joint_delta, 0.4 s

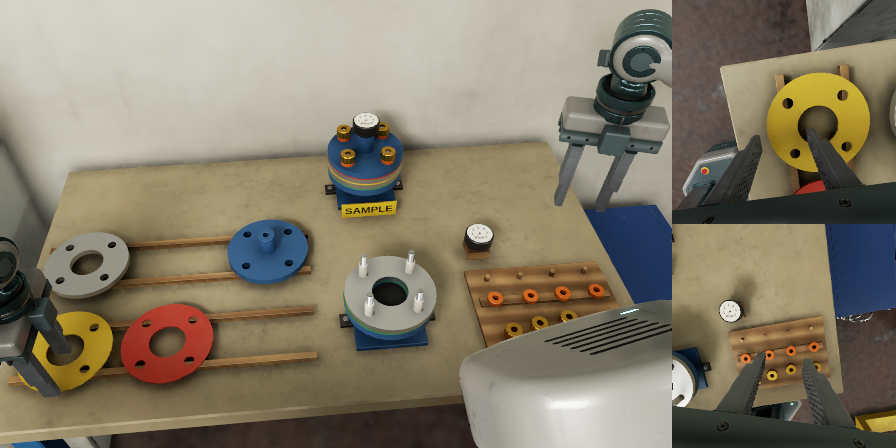R joints 118 53 -102 110 -71 95 -101, 538 -300 1063, 0 0 -100, -39 -92 0, 51. L joints 119 80 -123 109 -87 84 -68, 482 533 894, 0 -1 -100, 100 -8 0, 62. Torso joints 641. Camera -33 176 1688, 68 -11 -73, -17 -99 -1

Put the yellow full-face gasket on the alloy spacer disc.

L494503499494492495493500
